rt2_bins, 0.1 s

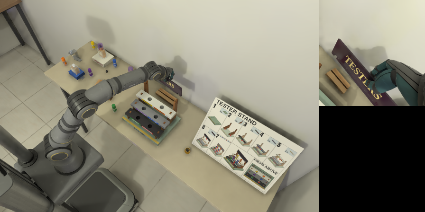R 627 -129 255, 8 -3 -100, 100 2 8, 0, tips 14 36 102, 18 49 104, 3 48 102. Base. Camera 0 -592 1171, 44 36 -83, 64 -77 0

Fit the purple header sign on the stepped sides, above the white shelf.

0 122 127 126 128 128 128 255 128 128 128 128 128 128 128 128 128 128 128 128
